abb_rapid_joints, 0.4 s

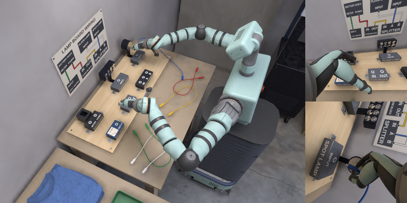R joints 87 33 -69 65 48 -70 24, 739 -129 998, 51 -61 -61, 75 66 -3, 0, tips 17 30 89, 15 48 92, 5 38 52. L joints 35 95 -15 116 94 -61 94, 518 332 1080, 23 -52 -82, -91 -41 0, 81, tips 13 10 103, 18 -89 104, 3 -89 105. Torso joints 231. Base. Camera 91 931 2120, 26 -51 -82, -89 -45 0
T_ROB_R: MoveAbsJ [87.0,33.1,-69.3,65.3,48.2,-69.7,24.5], vmax, fine, tool0;
T_ROB_R: g_MoveTo 0.1;
T_ROB_R: Set_thumb [16.9,30.1,89.4];
T_ROB_R: Set_index [15.3,47.9,92.2];
T_ROB_R: Set_middle [5.4,37.7,52.0];
T_ROB_L: MoveAbsJ [34.6,94.9,-14.9,116.3,94.5,-60.6,94.2], vmax, fine, tool0;
T_ROB_L: g_MoveTo 80.6;
T_ROB_L: Set_thumb [12.7,10.3,103.3];
T_ROB_L: Set_index [17.8,-89.0,104.3];
T_ROB_L: Set_middle [3.4,-89.5,105.3];
Set_torso [231.3];
Set_base [0.0,0.0,0.0];

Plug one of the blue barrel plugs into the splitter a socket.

T_ROB_R: MoveAbsJ [84.8,29.3,-71.3,59.2,42.1,-64.3,24.1], vmax, fine, tool0;
T_ROB_R: g_MoveTo 0.0;
T_ROB_R: Set_thumb [19.8,56.2,70.3];
T_ROB_R: Set_index [23.3,19.9,65.1];
T_ROB_R: Set_middle [5.4,38.2,51.4];
T_ROB_L: MoveAbsJ [34.5,95.0,-14.9,116.3,94.5,-60.5,94.2], vmax, fine, tool0;
Set_base [-0.1,0.1,0.0];
